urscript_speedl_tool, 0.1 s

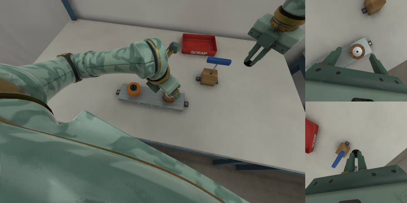R 335 325 333, 0 100 0, 60 0 -80, 11. L 57 400 270, 32 91 24, 63 -2 -78, 86. Base. Camera 1348, 0 88 47, 100 0 0

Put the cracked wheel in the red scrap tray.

speedl(in_tool([0.014, 0.005, -0.001, 0.00, 0.00, 0.00]), a=5) # right
rq_move(255) # right
speedl(in_tool([0.006, 0.015, 0.010, 0.00, 0.00, 0.00]), a=5) # left
rq_move(55) # left
set_base([0.000, 0.000, 0.00])
